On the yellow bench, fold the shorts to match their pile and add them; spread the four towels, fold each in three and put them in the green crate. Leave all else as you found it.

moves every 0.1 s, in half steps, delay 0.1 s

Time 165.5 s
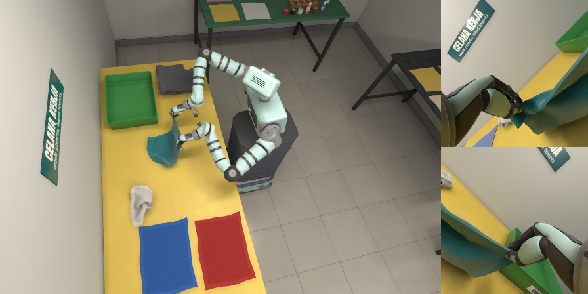C560 R455842491465594493408465483000t513532604i519541605m503540606e500780567 L469841441459590486585543529000t511466604i518455604m503456607e546829392

R504500501 L504500501
hold
hold
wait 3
L500498502
Le498492500
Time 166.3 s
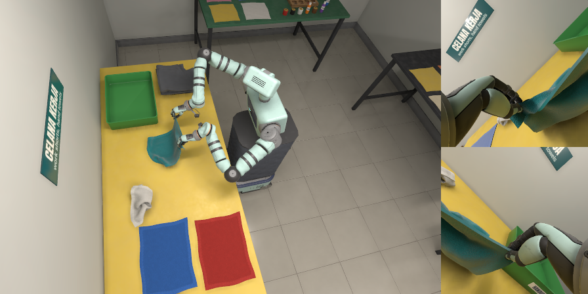C560 R456843491466594494408466483000t513532604i519541605m503540606e500781567 L470843441460591486586542529000t511466604i518455604m503456607e546830392

hold
hold
hold
R500496500
hold
hold
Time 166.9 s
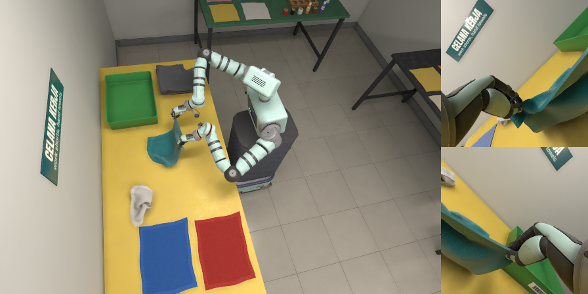C560 R456843491466594494408466483000t513532604i519541605m503540606e500781567 L469843442460591486586542529000t511466604i518455604m503456607e546829392

hold
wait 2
B496500500
R502498502 B486500500
B472500500
B458500501
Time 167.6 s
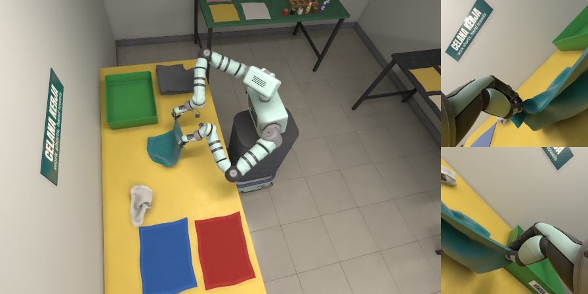C560 R459844492467594494407466483000t513532604i519541605m503540606e502781568 L472844442461591486586542529000t511466604i518455604m503456607e549829393

B449500501
B444500501
B443500500
B447500500
B456500501
